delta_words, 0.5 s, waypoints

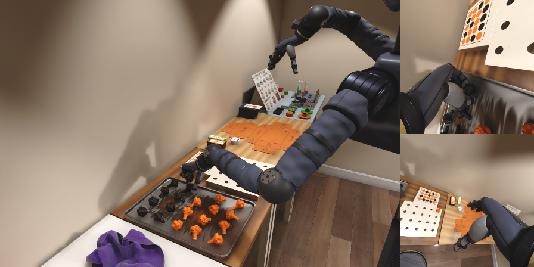R 330 197 1118, 0 100 0, -66 0 75, 96, tips 15 -12 123, 21 106 124, 4 106 125, -13 107 122, -28 104 102. L -38 645 952, -31 94 -14, 39 0 -92, 20, tips 15 -21 124, 15 -69 125, 7 -43 72, -10 -40 64, -21 -39 57. Base. Camera 673, 0 40 92, 100 -1 0

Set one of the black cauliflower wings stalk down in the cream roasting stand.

R right 0 L right 38 up 59 away 42 tipaway 7 ccw 2 tipright 15 close 16t501489498i501509498m500500495r500500495l500499496 B500500500
